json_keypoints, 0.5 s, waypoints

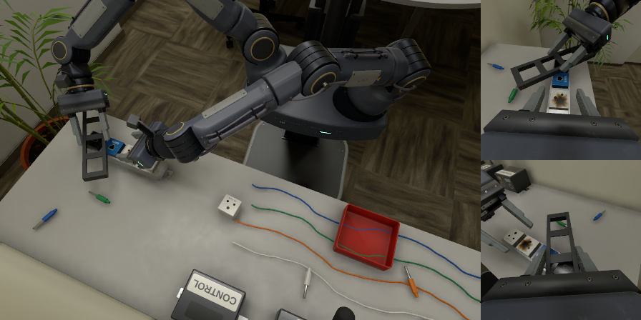R 457 -543 82, 68 37 -63, 48 -88 0, 57. L 457 -436 89, -9 -82 -57, -99 12 0, 62. Base. Camera 800 -31 798, -47 -14 -87, -28 96 -1
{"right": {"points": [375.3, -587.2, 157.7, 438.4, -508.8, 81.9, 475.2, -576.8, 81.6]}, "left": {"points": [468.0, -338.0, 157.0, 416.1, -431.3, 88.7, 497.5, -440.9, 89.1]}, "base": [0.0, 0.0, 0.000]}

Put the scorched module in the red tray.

{"right": {"points": [375.4, -587.0, 158.1, 440.8, -512.8, 82.2, 473.0, -572.1, 82.0]}, "left": {"points": [467.6, -346.5, 121.0, 416.5, -440.4, 52.9, 498.0, -449.5, 53.7]}, "base": [-0.3, -0.1, 0.000]}
